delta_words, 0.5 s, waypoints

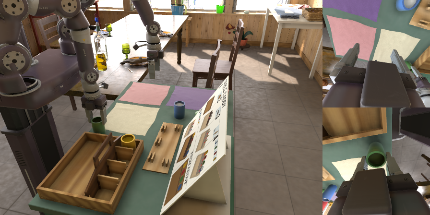R -299 612 908, 0 100 0, -97 0 23, 56. L -43 490 1153, 0 100 0, -21 0 -98, 94. Base. Camera 1538, -1 52 85, 100 2 0

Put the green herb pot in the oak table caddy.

R right 11 up 99 near 18 ccw 5 close 5 L right 0 B500500500
